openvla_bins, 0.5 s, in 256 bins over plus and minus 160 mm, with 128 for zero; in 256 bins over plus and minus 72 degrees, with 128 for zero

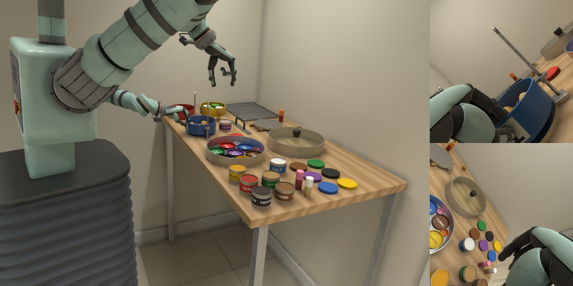R 25 -175 939, 4 98 19, 95 -9 31, 28, tips 12 11 105, 12 67 105, 6 36 62. L -121 -81 1368, 46 71 53, -73 64 -22, 0, tips 12 -34 104, 19 -45 106, 5 -47 105. Base. Camera 503, 3 -92 -38

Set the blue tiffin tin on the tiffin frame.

128 128 128 128 128 128 91 128 128 128 128 128 128 128 128 128 128 134 131 128 128 128 1 128 128 128 128 128 128 128 128 128 128 128 128
